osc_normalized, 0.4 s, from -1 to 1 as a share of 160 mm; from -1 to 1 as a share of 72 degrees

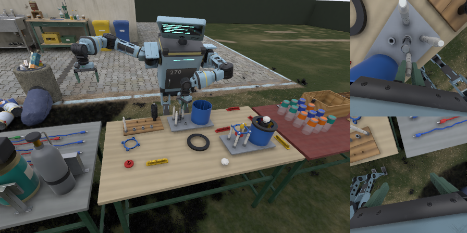R 223 -709 328, 0 0 -100, 0 -100 0, 110. L 382 -47 126, 0 0 -100, -88 -48 0, 15. Base. Camera 1400 -396 833, -77 22 -59, 24 97 4

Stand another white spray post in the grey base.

[0.000, 0.000, 0.000, 0.000, 0.000, 0.000, -1.00, 0.000, 0.000, 0.000, 0.000, 0.000, 0.000, 0.46, 0.000, 0.000, 0.000]
